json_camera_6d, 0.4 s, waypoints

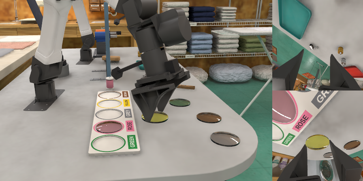R 43 53 653, 29 95 13, 52 -27 81, 64. L 13 -283 1399, 44 87 22, -45 1 89, 75. Camera 303, -1 -95 -32
{"right": {"position": [0.043, 0.053, 0.653], "rotation": [-0.805, 0.169, 0.569, 0.517, -0.272, 0.812], "gripper": 0.064}, "left": {"position": [0.013, -0.283, 1.399], "rotation": [-0.777, 0.493, -0.393, -0.448, 0.007, 0.894], "gripper": 0.075}}

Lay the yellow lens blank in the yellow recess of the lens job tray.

{"right": {"position": [-0.048, 0.008, 0.764], "rotation": [-0.895, 0.224, 0.386, 0.313, -0.300, 0.901], "gripper": 0.061}, "left": {"position": [0.013, -0.283, 1.399], "rotation": [-0.777, 0.493, -0.393, -0.448, 0.007, 0.894], "gripper": 0.075}}
